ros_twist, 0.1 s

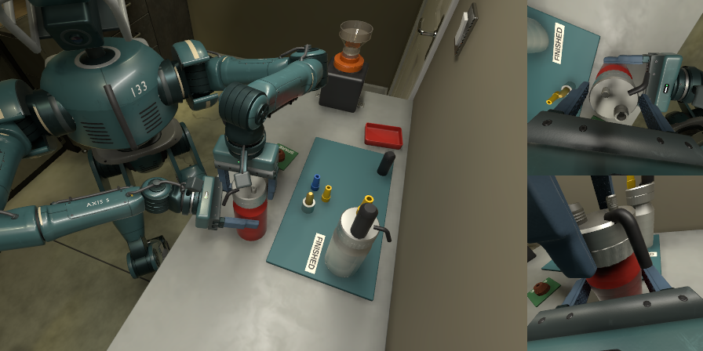R 446 201 940, 43 88 -23, 90 -44 0, 75. L 442 194 1010, -1 0 -100, -64 -76 1, 86. Base. Camera 791 58 1502, -57 28 -77, 44 90 0

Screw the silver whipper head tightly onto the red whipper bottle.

right_twist: {linear: {x: 0.000, y: 0.000, z: 0.000}, angular: {x: 0.00, y: 0.00, z: 0.00}}
right_gripper: {position: 0.063}
left_twist: {linear: {x: 0.000, y: 0.002, z: 0.116}, angular: {x: 0.00, y: 0.00, z: 0.61}}
left_gripper: {position: 0.086}
cmd_vel: {linear: {x: 0.000, y: 0.000}, angular: {z: 0.00}}
